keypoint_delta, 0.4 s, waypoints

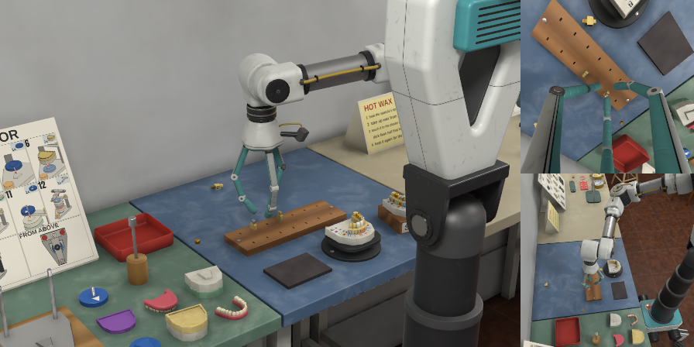R 0 802 1570, 1 100 -1, -62 0 -78, 28, tips 0 -20 200, 18 10 199, -17 10 200. Base. Camera 869, 0 42 91, 100 1 0

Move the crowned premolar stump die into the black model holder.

R482514507503500490493500513t500500500i500500500m499500500 B500500500
